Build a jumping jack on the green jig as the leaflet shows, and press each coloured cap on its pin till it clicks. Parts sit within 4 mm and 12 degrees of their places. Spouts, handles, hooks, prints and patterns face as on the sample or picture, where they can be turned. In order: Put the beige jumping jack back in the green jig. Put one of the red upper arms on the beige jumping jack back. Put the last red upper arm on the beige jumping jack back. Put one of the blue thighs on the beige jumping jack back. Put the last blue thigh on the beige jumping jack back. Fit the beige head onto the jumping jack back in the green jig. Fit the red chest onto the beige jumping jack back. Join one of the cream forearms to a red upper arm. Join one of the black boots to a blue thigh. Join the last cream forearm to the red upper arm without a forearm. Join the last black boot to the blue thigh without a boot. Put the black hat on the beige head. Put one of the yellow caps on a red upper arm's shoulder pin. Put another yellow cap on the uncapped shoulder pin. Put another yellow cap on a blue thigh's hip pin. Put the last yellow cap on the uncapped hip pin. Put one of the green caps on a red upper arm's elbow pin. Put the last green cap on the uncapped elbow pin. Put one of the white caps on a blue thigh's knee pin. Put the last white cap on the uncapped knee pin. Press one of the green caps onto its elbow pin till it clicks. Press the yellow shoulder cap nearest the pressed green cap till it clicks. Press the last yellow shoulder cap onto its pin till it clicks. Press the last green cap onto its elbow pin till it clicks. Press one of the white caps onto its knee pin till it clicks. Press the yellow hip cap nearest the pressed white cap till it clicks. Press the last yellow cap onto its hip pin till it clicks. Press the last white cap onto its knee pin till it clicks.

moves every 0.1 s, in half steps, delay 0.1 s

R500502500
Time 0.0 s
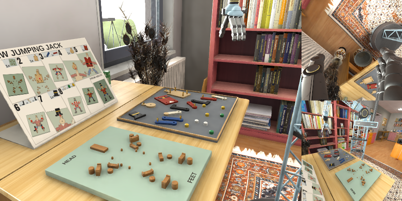C521 R619537617500600500527499404153t500408676i530590678m500590678r470590678e589390539

Ri500503499r500503499
Ri500513494r500513494
Ri500520490r500520490
Ri500528483r500528483
Ri500521485r500521485
Ri500511491r500511491
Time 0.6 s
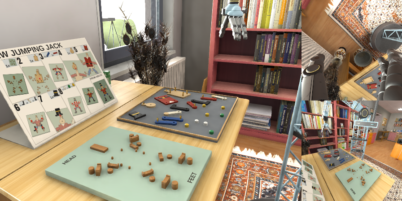C521 R619537617500600500527499404153t500408676i530611668m500590678r470611668e589390539

Ri500505496r500505496
hold
Ri500505496r500505496
Ri500505496r500505496 B495500500
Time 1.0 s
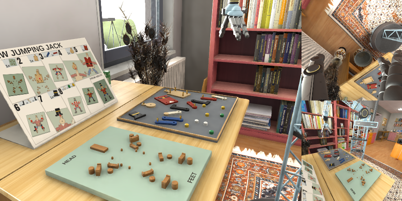C521 R619537617500600500527499404153t500407676i530621661m500590678r470621661e589390539

B482500500
R503502500 B466500500
Ri500503497r500503497 B458500500
B460500500
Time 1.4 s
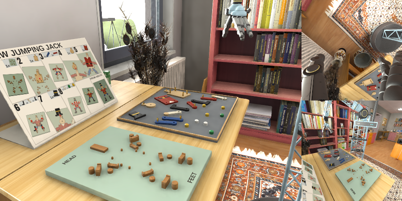C521 R627537619501600500527499404153t500407676i530623659m500590678r470623659e595390540

B472500500
hold
hold
hold
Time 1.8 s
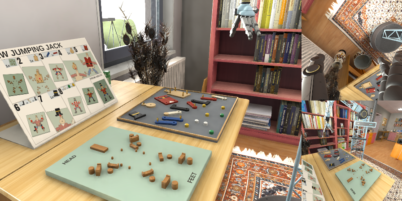C521 R637537622500600499527499404153t500407676i530622659m500590678r470622659e607390544

hold
hold
hold
hold
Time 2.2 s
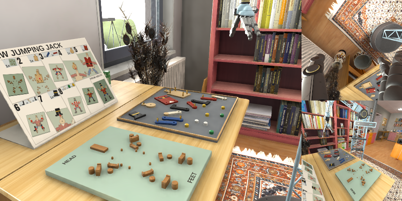C521 R636537622500600500527499404153t500407676i530622659m500590678r470622659e606390544

hold
hold
R483502483500502500500
R462500463500506500500
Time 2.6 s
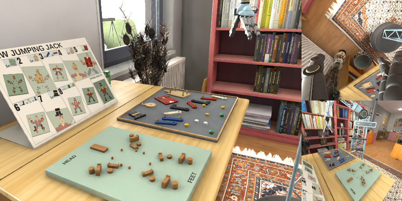C521 R636537622500600500527500404153t500407676i530622659m500590678r470622659e606390544

R434498438500510500500
R418498419500514500500
R406500408500514500500
R402498406500516500500
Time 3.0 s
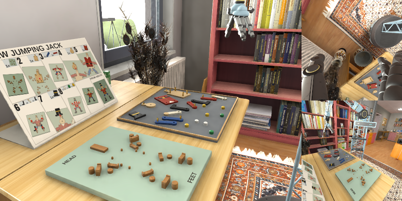C521 R622536609500600500519500402153t500407676i530622659m500590678r470622659e598385536

R402498406498516499500
R402498403498516499500
R401500405500514500500
R401500405499514502500e453468415
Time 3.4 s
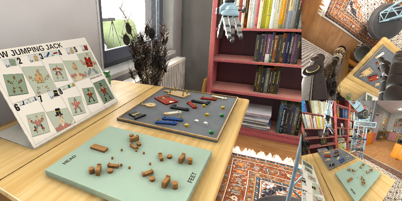C521 R602536589500600500508500400153t500407676i530622659m500590678r470622659e585379521

R402500406497516500500e455472414
R404500407497516500500
R420498423500512500500
R438500439500508500500
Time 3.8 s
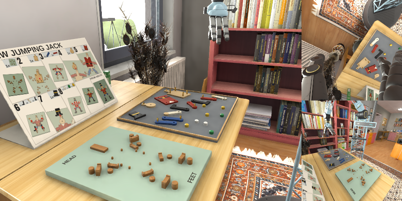C521 R582535571500600500497500400153t500407676i530622659m500590678r470622659e575375504

R452500451499508502500e465496436
R452502454497508500500e448510421
R453502456498506499500e439522410
R456502459500506500500e438530407
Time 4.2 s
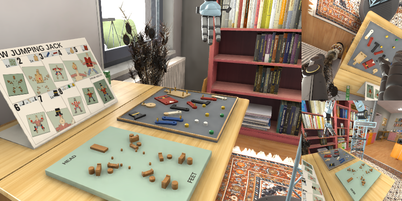C521 R572535560500600500491500400153t500407676i530622659m500590678r470622659e566376491

R462502463500506500500e439538403
R462502463500506500500e436552393
R462502463500504500500e437564389
R471502472500504500500e452556412
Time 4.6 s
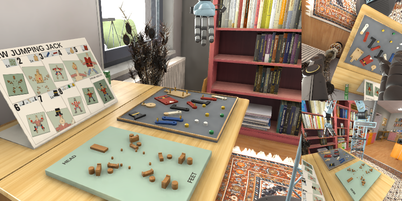C521 R563534553500600500487500401153t500407676i530622659m500590678r470622659e553386472

R484502484e470540439
R493502493e480528456
R493502493e481528457
R491504489500502500500e479538453
